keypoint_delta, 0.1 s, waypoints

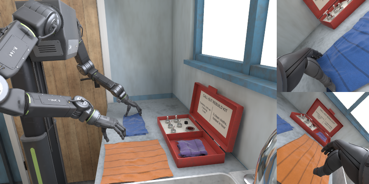R -118 397 685, 21 98 2, 97 -21 10, 53, tips 13 6 105, 18 72 106, 3 73 106, -11 73 103, -23 74 92. L -60 498 1138, -2 100 0, -99 -2 -11, 81, tips 12 11 103, 18 -90 104, 3 -87 106, -11 -90 102, -24 -88 86. Base. Camera 514, -1 28 96, 100 5 0

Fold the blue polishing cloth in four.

R500500500505499500496501499t500500500i500500500m500500500r500500500l500500499 L502491500501500501501500499t500500500i500501500m500498500r500500500l500500500 B501500500
